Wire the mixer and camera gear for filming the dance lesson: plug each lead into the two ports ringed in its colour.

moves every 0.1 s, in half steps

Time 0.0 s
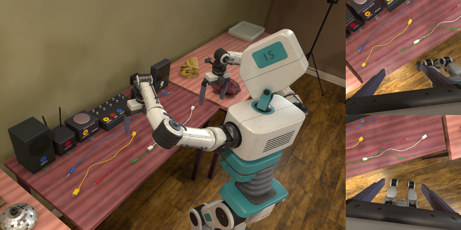C538 R577723573500600500587500550128e644674601 L489729508500600500586500550128e515667437

hold
B504500502
B514500508
B527500516
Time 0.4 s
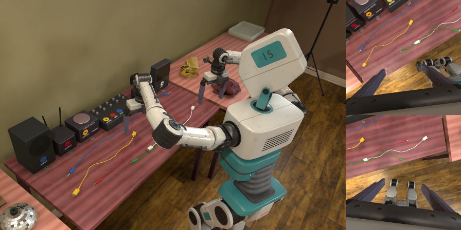C538 R574723575500600500586500552128e642674604 L487729508500600500586500552128e514667438

B540501524
R497502503 L498502501 B551502530
B558502534
B561502535
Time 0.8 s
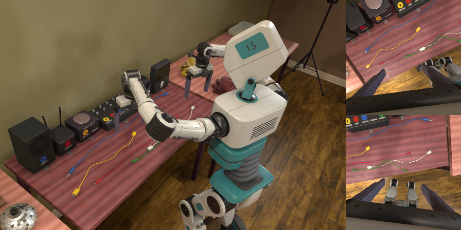C538 R554723589500600500580500559128e621674622 L474729514500600500580500560128e508667446

B560502535
B557502534
B550501531
B541501525
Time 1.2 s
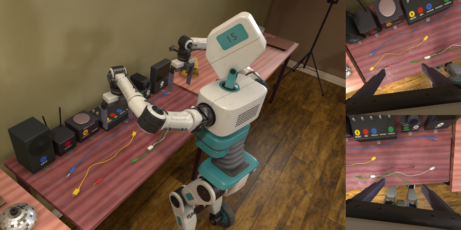C538 R532724601500600500574500567128e595674641 L460729519500600500574500567128e501667455

B529501517
L502498499 B516500509
hold
R504498499
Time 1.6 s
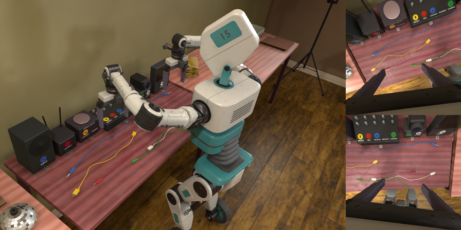C538 R527723604500600500572500569128e585674648 L456729520500600500572500569128e497667458

hold
hold
L498502501
hold
hold
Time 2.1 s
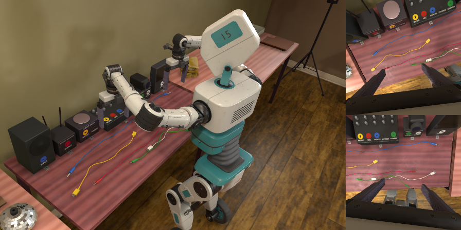C538 R527723604500600500573500569128e586674647 L456729520500600500572500569128e498667458

L493506495498492501497
L485512492496484501485
L475520487494474502500
L468526485493466504477
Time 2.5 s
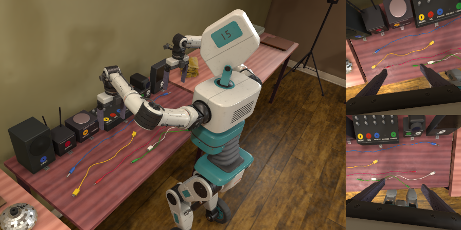C538 R527723604500600500573500569128e586674647 L453731518499600497564503577113e497666459

L467528483491464505500
L467528483491464505491
L467526483492464507500
L467528483492466509493
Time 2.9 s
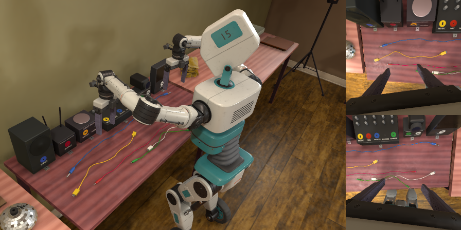C538 R527723604500600500573500569128e586674647 L446738515497599490540510591095e494664463

L467528483492466509500
L466528482491464508493
L467528483494464508500
L469528482494466511493e488492523
